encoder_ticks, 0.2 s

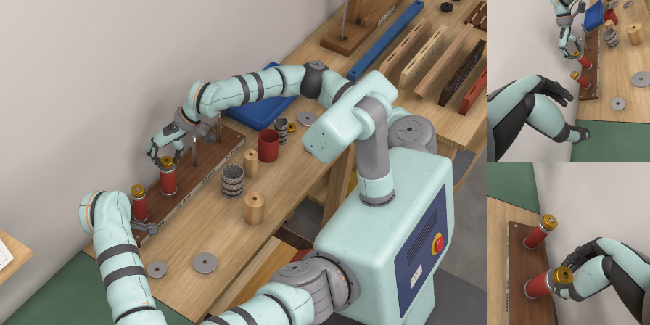R joints 96 40 -62 86 93 -75 45, 618 17 134, 0 0 -100, 71 70 0, 26, tips 12 20 104, 18 59 105, 3 60 105. L joints 75 103 -38 111 143 -79 6, 487 303 252, 0 0 -100, -64 77 1, 49, tips 12 -9 105, 18 -70 106, 3 -70 105. Torso joints 131. Base. Camera -167 884 1350, 38 -58 -72, -82 -57 3
3142,2499,1345,3026,3103,1192,2555,26,12,20,104,18,59,105,3,60,105,2907,3218,1612,3312,3672,1152,2114,49,12,-9,105,18,-70,106,3,-70,105,131,0,0,2048

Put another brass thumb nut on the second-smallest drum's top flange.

3177,2496,1292,3067,3017,1133,2836,29,13,18,104,18,59,105,3,60,105,2909,3217,1612,3312,3671,1151,2116,49,13,-8,105,18,-71,106,3,-71,105,131,0,0,2048
